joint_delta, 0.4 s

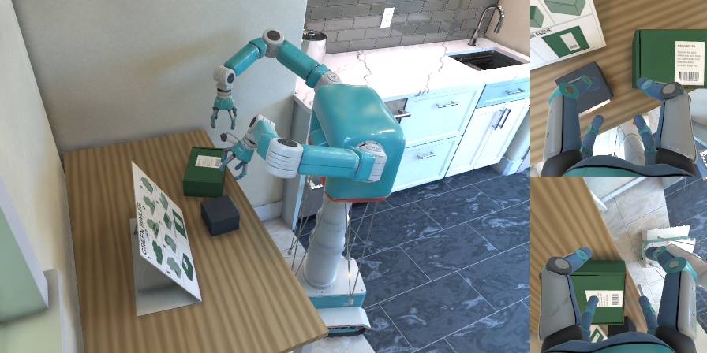R joints 106 65 -103 98 110 -73 -82, 485 -274 985, 0 0 -100, -63 78 0, 96, tips 0 -55 123, 55 0 123, 0 55 123, -55 0 123. L joints 102 42 -88 114 71 -74 -133, 472 69 988, 49 -5 -87, 54 -77 34, 70, tips 0 42 123, 41 0 123, 0 -42 123, -42 0 123. Torso joints 421. Base. Camera 527 1229 1870, -13 -78 -62, -99 11 7

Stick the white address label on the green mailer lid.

done
